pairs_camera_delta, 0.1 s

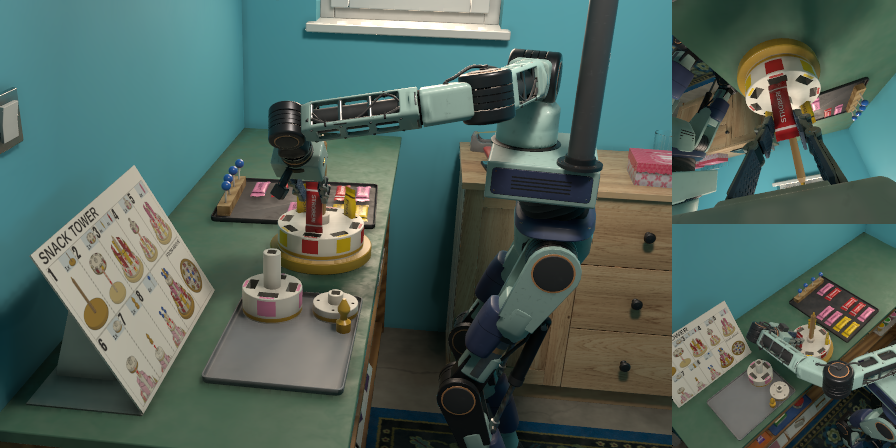R -49 -64 1646, 14 39 91, -98 -11 19, 35. Base. Camera 1518, 2 -92 -39

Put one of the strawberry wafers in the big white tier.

position x=-1 y=+1 z=+1 rotation rx=+0.1 ry=+0.0 rz=-0.2 grip=-3 | base forward=+0 left=+0 turn_left=+0.0
